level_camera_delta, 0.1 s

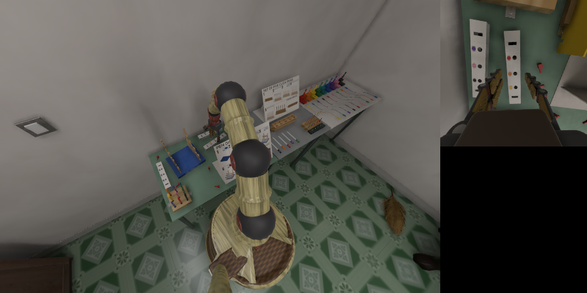R -36 902 712, 0 100 0, 66 1 -75, 56. Camera 970, 0 82 57, 100 0 0

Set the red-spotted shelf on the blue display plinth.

R500503500
